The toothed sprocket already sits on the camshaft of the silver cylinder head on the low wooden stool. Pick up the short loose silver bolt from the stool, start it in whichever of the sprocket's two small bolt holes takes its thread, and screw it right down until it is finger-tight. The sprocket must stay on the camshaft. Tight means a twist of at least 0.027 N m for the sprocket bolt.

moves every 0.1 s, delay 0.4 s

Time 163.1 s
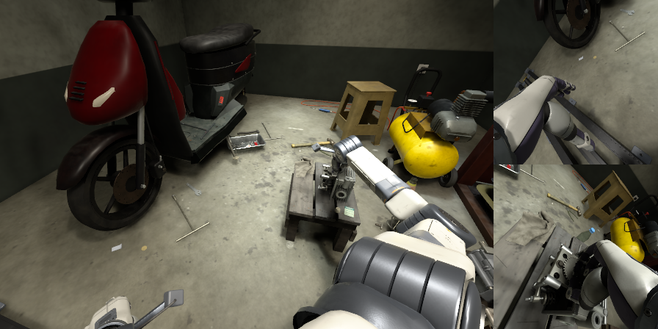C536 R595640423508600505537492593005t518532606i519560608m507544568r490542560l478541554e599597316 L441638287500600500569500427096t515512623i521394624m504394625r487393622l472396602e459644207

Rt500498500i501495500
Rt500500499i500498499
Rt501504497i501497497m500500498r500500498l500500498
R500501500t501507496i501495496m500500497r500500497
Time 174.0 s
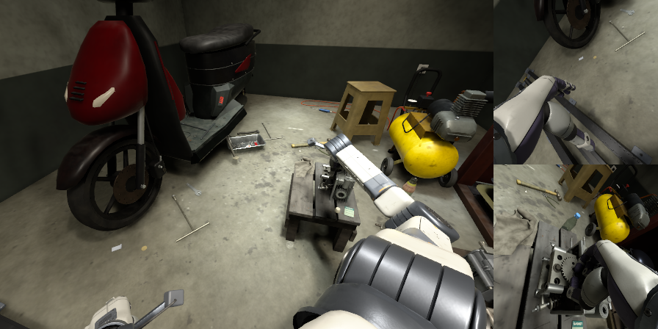C536 R595640423507600505563492577002t517532606i519556609m507543574r490541566l479539560e593599322 L441638287500600500569500427096t515512623i521394624m504394625r487393622l472396602e459644207

Rm500500497r500500497
Rm500500497r500500497l500500498
Ri501494498m500500497r500500497l500500498
R501500500499493500500t501503499i501496499m500500499r500500499l500500499
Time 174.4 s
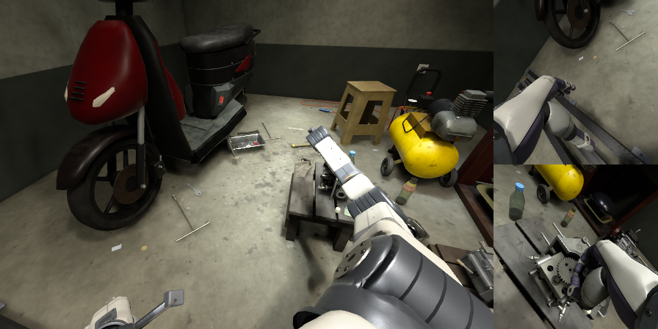C536 R594640422506600505599493510000t517535605i519555607m507543571r490540563l479539557e578599334 L441638287500600500569500427096t515512623i521394624m504394625r487393622l472396602e459643207

R501500501498474499500t500501500i500499500m500500501r500500501l500500501
R501500501497457498500t500498500i500502499m500500502e543496470
R501500501496447497500t500497500i499504499
R501500502496445497500
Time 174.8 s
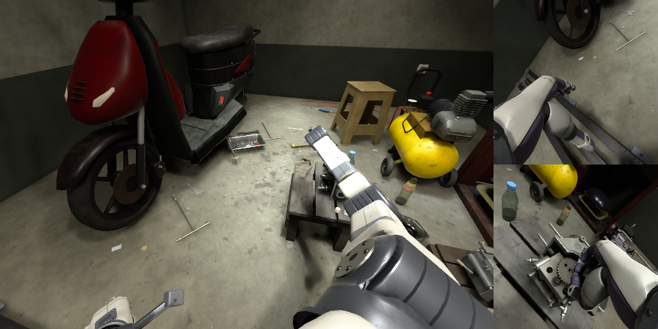C536 R594640422507600505599493507000t517535606i519555608m507543568r490540560l479540554e576599335 L441638287500600500569500427096t515512623i521394624m504394625r487393622l472396602e459644207

R500500502496446497500
R500499501498455498500t500499500
R501499501499474499500t500499500
Rt500501500i500502500m500500502r500500502l500500502
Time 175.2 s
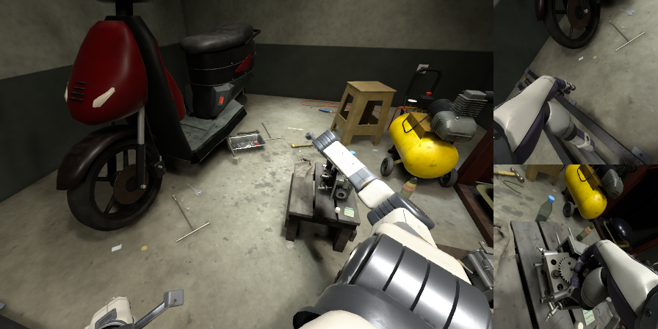C536 R595640423507600505588492546001t517534606i519556608m507543569r490540560l479540555e590598325 L441638287500600500569500427096t515512623i521394624m504394625r487393622l472396602e459643207

Rl501499502
Rm499500504r500500502l501499503
Rt500503500i500497500m499500504r500500504l500499503
Rt501500500i500496500
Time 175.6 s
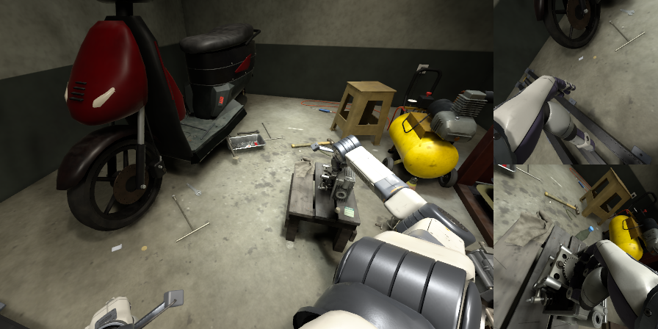C536 R595640423508600505538493592004t517531606i518559607m507543569r490540561l479540555e599596317 L441638287500600500569500427096t515512623i521394624m504394625r487393622l472396602e459644207

R500501500i500496500
Rt500499500i500495500
hold
Ri501495500
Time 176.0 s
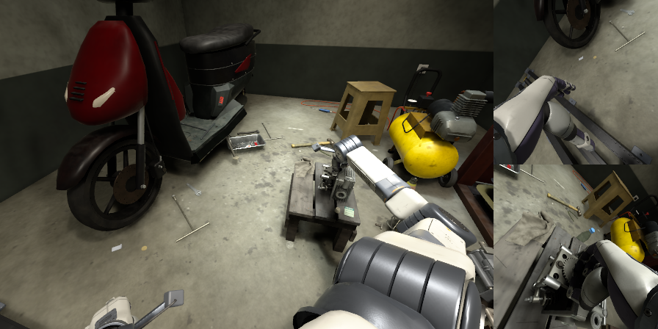C536 R595640423508600505537493593004t517533606i518560607m506543573r490540564l479539558e599596317 L441638287500600500569500427096t515512623i521394624m504394625r487393622l472396602e459644207

Rt500502499i500499499
Rt501505498i501497497m500501498r500500498l500501499
R499500499500501500500t501506498i501496497m500500497r500500497l501500497
R499500499501516501500t500504499i500497498m500500497l501501497
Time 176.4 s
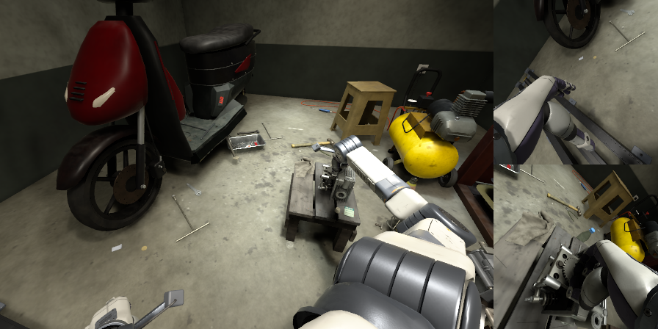C536 R595640424507600505537493592002t517532606i519555608m506543574r490540566l479539559e599596317 L441638287500600500569500427096t515512623i521394624m504394625r487393622l472396602e459644207

R500501499503535502500t500502499i500498499m500500497r500500497
R500501499504550503500i500497499m500500497r500500497l500500498e477503525
R500501498504555503500t501502499m500500497l500500498
R500500499504555502500t501503499i501495498m500500497r500500497l500500498
R499500499503552502500m500500497l500501498
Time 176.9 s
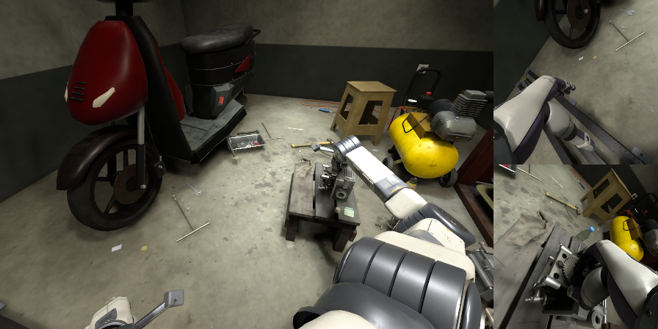C536 R595640423508600505539493592000t518534606i519554607m506543572r490540564l479539558e598597317 L441638287500600500569500427096t515512623i521394624m504394625r487393622l472396602e459644207

R499499499502537501500t500504498i501495497m500500497r499501497l500501498
Rt501505497i501495497m500500497l500501498
R500500500500504500500m500501498l500501498
Rt501503499i501496498m500501498r500501499
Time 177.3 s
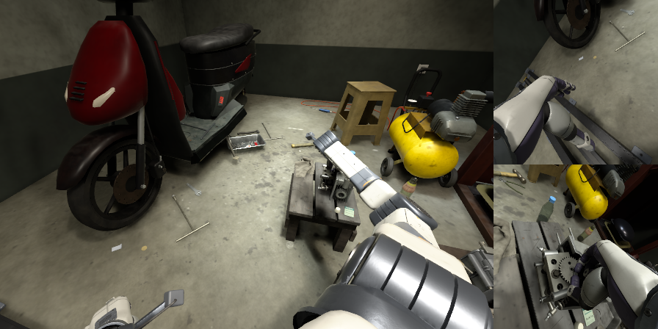C536 R595640423507600506592492539000t518535606i519554608m506543568r491540560l479540555e587598328 L441638287500600500569500427096t515512623i521394624m504394625r487393622l472396602e459644207

Rt500501500i500498499m500501500r500502499
R500500500499492500500r500501500
R501501501498474499500t500500499i500499500m500500501r500499500
R501501501497458498500t500499500i500501500m500499500l500500501
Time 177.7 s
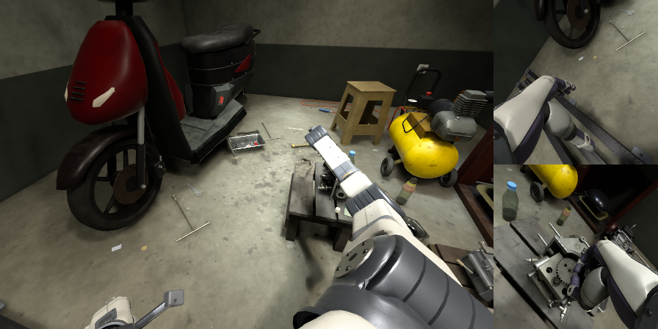C536 R595640422507600505599492507000t518535606i519554608m506544564r490541558l478541552e577598335 L441638287500600500569500427096t515512623i521394624m504394625r487393622l472396602e459644207

R501500501497449497500t500496501i500503500
R500500502496447497500t500496500i500503499
R500500502496447497500t500497500
R500500502497454498500
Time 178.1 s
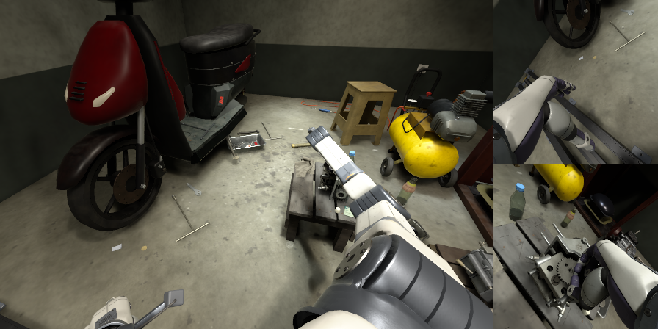C536 R595640422507600505599493514000t518535606i519555608m506545564r490542557l478541551e582599332 L441638287500600500569500427096t515512623i521394624m504394625r487393622l472396602e459644207

R501499501499472499500
hold
Rt500502500i500503500m500500505r500499504l500500502
Rm500500506l501497503
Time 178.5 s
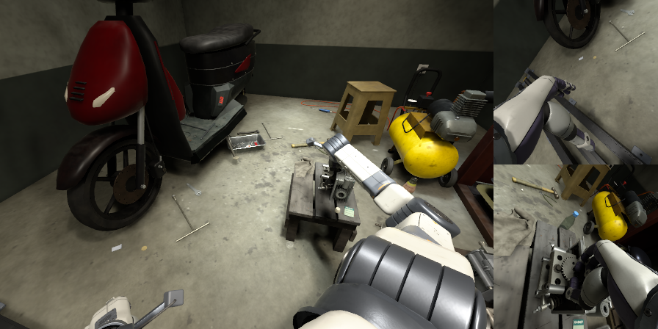C536 R595640423508600504559492581005t518531606i519558607m506544564r490541557l478541552e596596320 L440638287500600500569500427096t515512623i521394624m504394625r487393622l472396602e459644207

Ri500498501m500500509r500500507l501498507
Rt500505501i500496501r500500506
Rt500500501i500495500m500500504
Rt500499500i501495500
